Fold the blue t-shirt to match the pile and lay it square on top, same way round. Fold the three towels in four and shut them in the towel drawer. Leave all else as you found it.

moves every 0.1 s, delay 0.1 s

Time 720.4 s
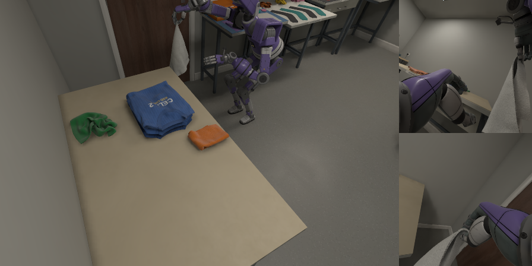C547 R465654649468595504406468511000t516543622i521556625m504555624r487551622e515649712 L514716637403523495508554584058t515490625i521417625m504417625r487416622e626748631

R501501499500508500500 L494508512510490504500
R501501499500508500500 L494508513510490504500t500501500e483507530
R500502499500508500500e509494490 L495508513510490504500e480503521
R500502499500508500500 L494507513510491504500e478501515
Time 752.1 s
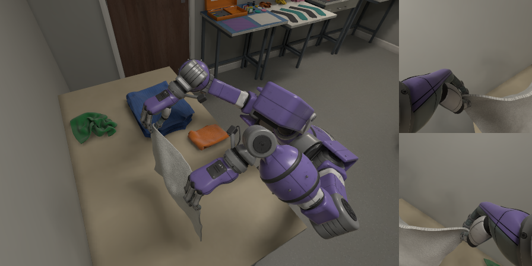C547 R462637383473595486416469455000t517543622i521556625m504554624r487551622e503643463 L497637320473595485584531545000t516458623i522445625m504447624r487450622e586642311

B505510500
B505508500
B504506500
B503505500
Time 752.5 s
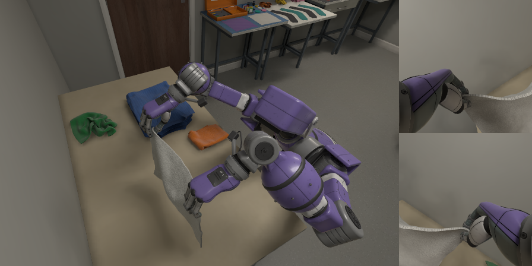C547 R463637379473595486416469455000t517543622i521556625m504554624r487551622e503643458 L497637316473595485584531545000t516458623i522445625m504447624r487450622e586642307

B502504500
hold
hold
hold
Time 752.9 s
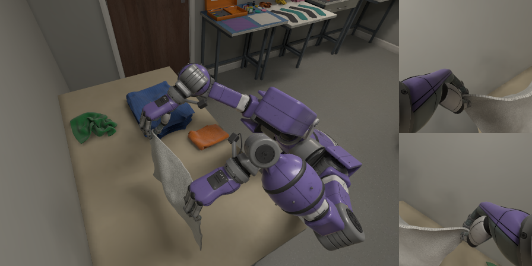C547 R463637377473595486416469455000t517543622i521556625m504554624r487551622e503643456 L497637314473595485584531545000t516458623i522445625m504447624r487450622e586642305

hold
hold
hold
hold
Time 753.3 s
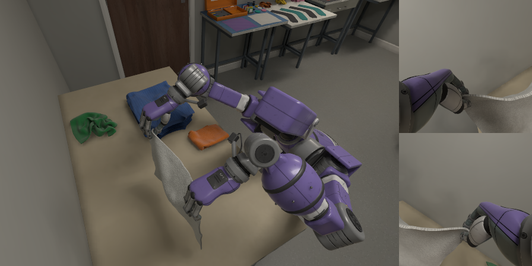C547 R462637377473595486416469455000t517543622i521556625m504554624r487551622e503643456 L497637315473595485584531545000t516458623i522445625m504447624r487450622e586642305

hold
hold
hold
hold
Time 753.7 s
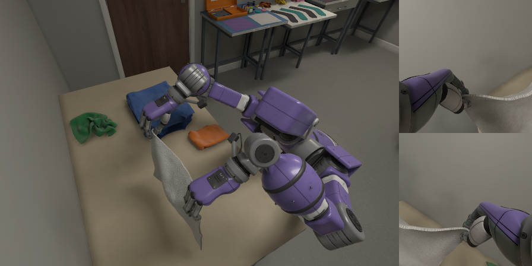C547 R462637377473595486416469455000t517543622i521556625m504554624r487551622e503643456 L497637315473595485584531545000t516458623i522445625m504447624r487450622e586642305

hold
hold
hold
hold
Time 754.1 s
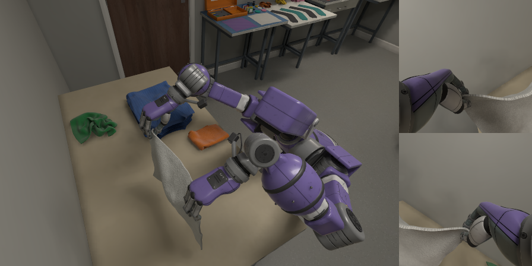C547 R462637377473595486416469455000t517543622i521556625m504554624r487551622e503643456 L497637315473595485584531545000t516458623i522445625m504447624r487450622e586642305

hold
hold
L501500500
R503502503 L504502501
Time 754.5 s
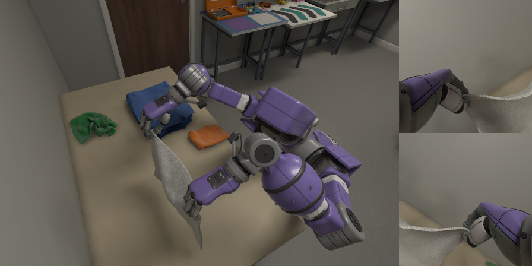C547 R462637377473595486416469455000t517543622i521556625m504554624r487551622e503643456 L497637315473595485584531545000t516458623i522445625m504447624r487450622e586642305

R507505506501500499500 L508505502501500499500
R511508509501500497500 L512509504501500498500
R514512511502500496500 L516512505502500496500
R517517513502500496500 L520517505502500496500
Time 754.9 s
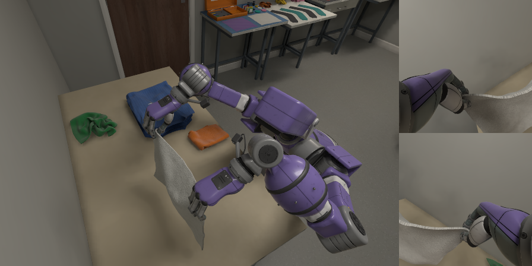C547 R466639380475596486416471454000t517543622i521556625m504554624r487551622e503644458 L501640316474596486584529546000t516458623i522445625m504447624r487450622e588644303

R518522515502500495500 L522522506503500495500
R517526514503500495500 L520526506503500494500
R515530512503500494500 L517529506504500494500
R511532508503500494500e498511513 L512532504503500495500e510512492
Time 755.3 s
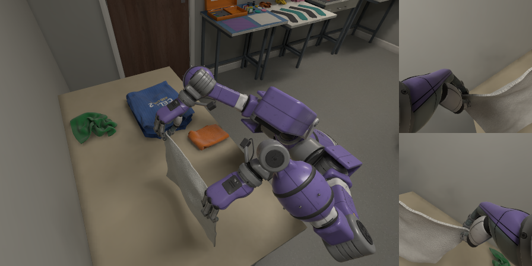C547 R473649386481598490414478453000t517543622i521556625m504554624r487551622e502648465 L510649318481598489586522546000t516458623i522445625m504447624r487450622e592647299

R507534505503500495500 L508534503503500495500e509512492
R503534501502500496500 L503534501502500495500
R497535499502500496500 L497535499502500496500
R489532494502500496500 L489532494502500497500
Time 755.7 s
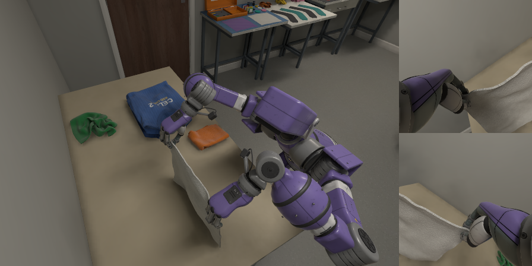C547 R476663388487599493413485453000t517543622i521556625m504554624r487551622e501654469 L513663319488599493587514547000t516458623i522445625m504447624r487450622e595653296

R482527490 L482528490502501497500
R477525487501500498500 L477525487
R475523487501500498500 L476523487501500498500
R475524487501500498500 L476523487
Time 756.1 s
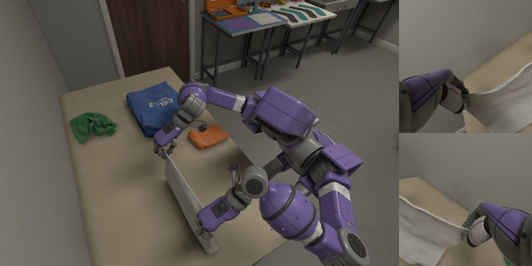C547 R468674384491599495412490453000t517543622i521556625m504554624r487551622e499659467 L505675315491599495588510547000t516458623i522445625m504447624r487450622e593659295

R476524487 L476524487501500499500
R477526487500500499500e497509490 L476526487e491509502
R477526487 L477526487
R478525488500500500500 L478524488500500500500
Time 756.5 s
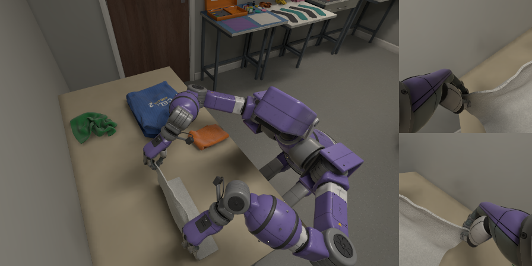C547 R459685378494600496412493453000t517543622i521556625m504554624r487551622e498664462 L495685310493600497588508547000t516458623i522445625m504447624r487450622e587663297

R477525488 L477525487
R476524487500500500500 L476525487500500499500
R476523487 L476523487
R476521487500500500500 L475521487
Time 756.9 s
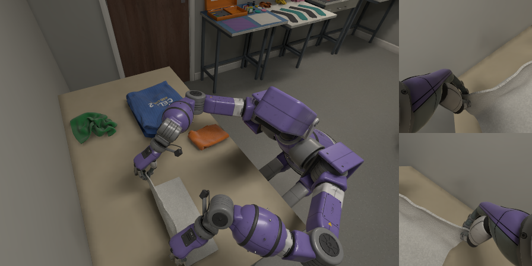C547 R449695373494600497412493453000t517543622i521556625m504554624r487551622e496668457 L486695305495600497588506547000t516458623i522445625m504447624r487450622e582667299

R475521486 L474521486
R474520485 L474520486
R474520486 L474519486
R477516488e501503478 L477516487
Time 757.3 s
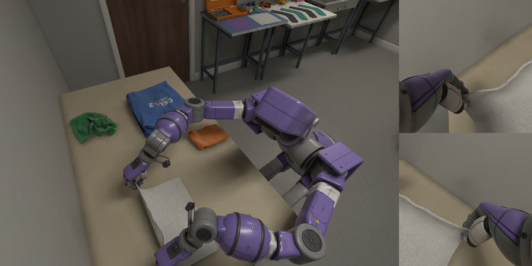C547 R439703367495600497412494453000t517543622i521556625m504554624r487551622e496672448 L475703299495600497588506547000t516458623i522445625m504447624r487450622e574671303

R480513489 L480513489e484502513
R485508492 L485509492
R490506494 L489505494
R495503497
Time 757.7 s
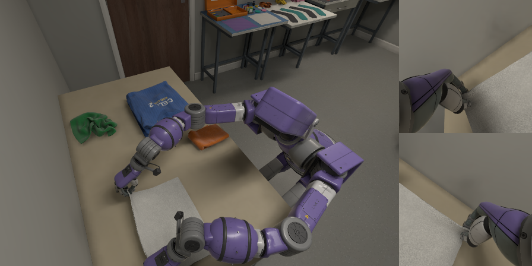C547 R431708364494600497412494453000t517543622i521556625m504554624r487551622e497673439 L468708295494600497588506547000t516458623i522445625m504447624r487450622e567673309

hold
L500500500
L500500500
hold
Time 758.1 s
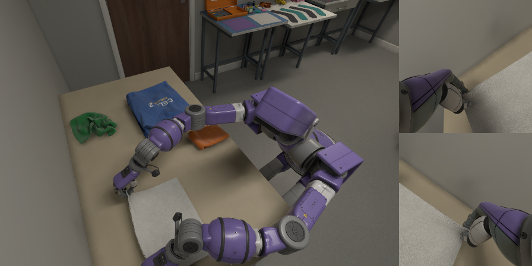C547 R430709363494600497412493453000t517543622i521556625m504554624r487551622e497674438 L467709295494600497588507547000t516458623i522445625m504447624r487450622e566673310

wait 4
R501496501500500501500 L501496500500500501500
R502492501499500502500 L503492501499500502500
R505486502498500503500 L506486502499500503500
R509483503498500504500 L508483503498500504500
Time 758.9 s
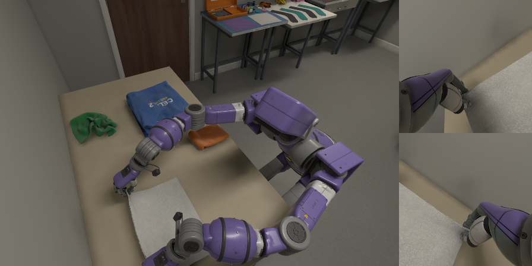C547 R430708363493600497412492453000t517543622i521556625m504554624r487551622e497673439 L467708295493600496588508547000t516458623i522445625m504447624r487450622e567673309

R513479505497500505500 L513479505497499505500
R517478508496500506500 L517477508496500507500
R521479511496500507500 L521479510496500507500
R524483512496500507500 L524483512497500507500
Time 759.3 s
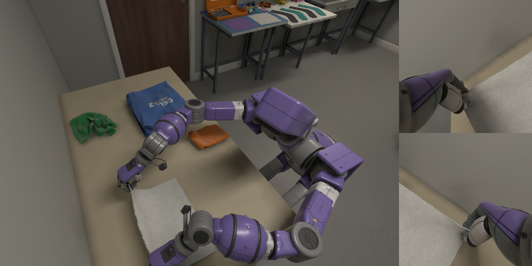C547 R435699365485599492413483453000t517543622i521556625m504554624r487551622e496672447 L472699297485599492587517547000t516458623i522445625m504447624r487450622e574671303

R525487513496500507500e501497531 L526487514497500507500e528497484
R526491514496500507500 L527491514497500507500
R527496515497500507500 L527496515496500507500
R528502516497500506500 L528501515496500507500
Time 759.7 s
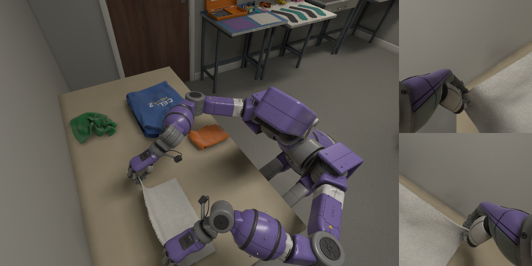C547 R443694369476596487415473455000t517543622i521556625m504554624r487551622e496671460 L480694301476596487585527546000t516458623i522445625m504447624r487450622e585670297

R527507515496500506500 L527507515497500506500
R526511514496500506500 L526512514497500506500
R524515513497500506500 L524515513497500506500e521509493
R523518513497500506500 L523518513497500506500
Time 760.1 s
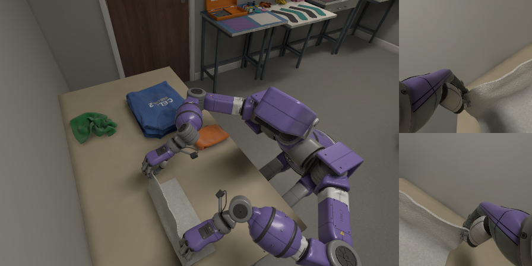C547 R455695375466592482418462457000t517543622i521556625m504554624r487551622e498675470 L491695307466593482581538544000t516458623i522445625m504447624r487450622e595674292

R521522512497500505500e506511518 L521521512497500505500
R518523509498500504500e505510514 L518523510498500504500
R514522507499500503500 L513523507498500503500
R510520505499499502500 L510520505
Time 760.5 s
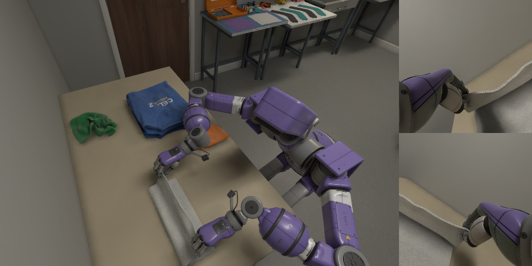C547 R464703381458588477422452459000t517543622i521556625m504554624r487551622e500680478 L501703312458588478577547542000t516458623i522445625m504447624r487450622e603679290

R507516504499500502500 L507516504499501501500
R504512503 L504511502
L502507501
hold
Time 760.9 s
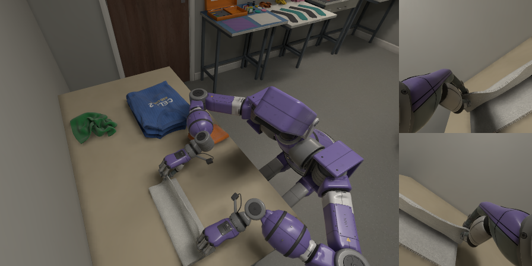C547 R467709382456586476424450459000t517543622i521556625m504554624r487551622e502684480 L504709314456587477576550541000t516458623i522445625m504447624r487450622e606683290

R500500500
hold
hold
hold
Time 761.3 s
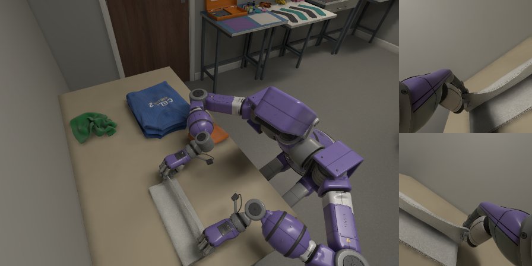C547 R468710382456586476424450459000t517543622i521556625m504554624r487551622e502684480 L504710314456587477576550541000t516458623i522445625m504447624r487450622e606683290

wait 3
R503503501499499501500 L503503501499499502500
R506507501499499502500 L506507502498499503500
R509514503498500504500 L509513503498500504500
R510517503498500505500 L510515503497500505500
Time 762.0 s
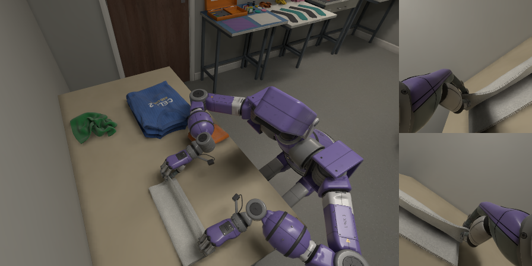C547 R469711383455586475425449459000t517543622i521556625m504554624r487551622e502685481 L505712314455586475575552541000t516458623i522445625m504447624r487450622e606684290

R508516504498500504500 L508516503497500504500
R505511502498500503500 L505512503498500503500
R502507501 L502507501
hold
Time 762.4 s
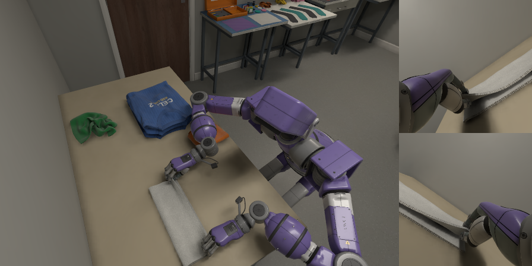C547 R472718384450582473428443461000t517543622i521556625m504554624r487551622e503690482 L509718316449582472572558539000t516458623i522445625m504447624r487450622e609689290

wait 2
R499499500t501514495i499488496m500497499 Lt501485494i498512496r500499500
Rt500505498i500494498m500501500r500504500 L499499500t500493498i498506498m500499500r500496500
R498499500t499495501i500501499m500504501r500507500 L499498500t499504501i499499500m500495501r500492500
R498499500t498492502i500502500m500505501r500507500 L498498499t499506501i499498500
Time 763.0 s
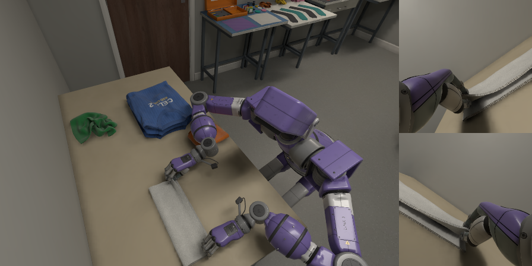C547 R472718384450582473428443461000t517543623i521557626m504554624r487552622e503690482 L508718315449582472572558539000t516458623i522445626m504446624r487449622e609689290

R498498499t499488502i500505500m500508501r500508500e498495499 Lt500511501i500494500m500493501r500492500
R499498499t499492501i500504500m500504500r500504500 L499499500t500506501i500497500m500498501r500497500e499496499
R499498499t500494500i500505500m500505500r500506500 L499498500t500507500i500494500m500494500r500494500
R499498500t500498500i500502500m500501500r500502500 Lt500502500i500498500m500499500r500498500
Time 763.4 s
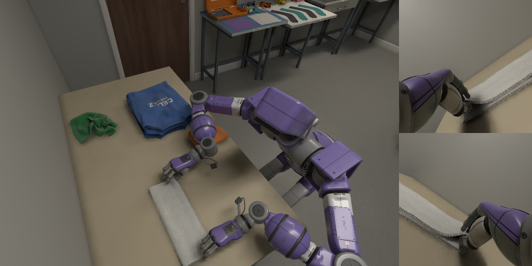C547 R471717383450582473428443461014t515532624i521561625m504562625r487561622e503689482 L508717315449582472572558539012t515467625i521440626m504439626r487440622e609689290

R499499500t500496500i500505500m500505500r500505500 L499499499t500505500i500494500m500494500r500494500
R498499500 L498499499m500496500
Rt500497500m500503500
hold
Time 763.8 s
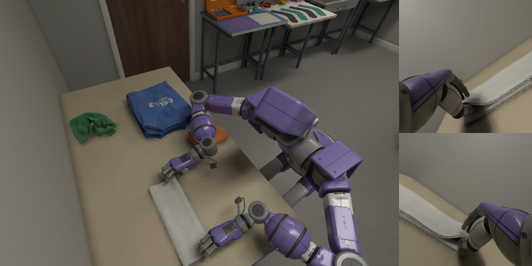C547 R471717383450582473428443461021t515529624i521565625m504565625r487565622e503688482 L508717315449582472572558539021t515471625i521435626m504435626r487435622e609688290

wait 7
R506499502501500499500t500499500 L506499503501501498500r500499500
R512499506502500497500t500498500i500501500m500501500r500501500 L512499506502501496500t501502500i500499500m500499500
R519498510503500495500 L519497509503500494500r500499500
R523496512504500493500t500497500i500503500m500503500r500503500 L523496512504500493500t500502500i500499500m500498500r500499500
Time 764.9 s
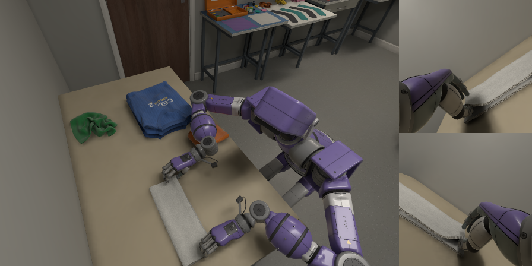C547 R472716384450583473427444461025t515527624i521567625m504567625r487567622e503688482 L509716316451583473573556539025t515473625i521433626m504433625r487432622e610687290

R523492513505500491500 L524492511506500491500t500502500i500498500m500497500r500497500
R519487512506500489500t500497500i500503500m500503500r500503500 L521488509506500489500m500498500r500498500
R511479509506500490500 L513480504505500490500t500502500i500497500m500498500r500498500e502480498
R502473505504500493500r500502500 L505473500504500493500t500502500i500498500e499479499
